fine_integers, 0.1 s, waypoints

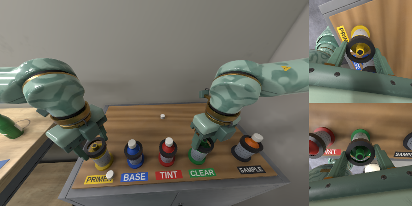R 356 -176 112, 0 0 -100, 27 -96 0, 58. L 359 168 119, 0 0 -100, 86 -51 0, 58. Base. Camera 180 -5 419, 79 -4 -62, -6 -100 0
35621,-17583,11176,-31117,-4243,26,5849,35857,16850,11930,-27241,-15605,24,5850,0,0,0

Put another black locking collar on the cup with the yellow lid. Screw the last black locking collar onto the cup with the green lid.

35584,-17519,11117,-31121,-4187,30,4855,35876,16896,11374,-27184,-15698,-61,4853,28,-30,7
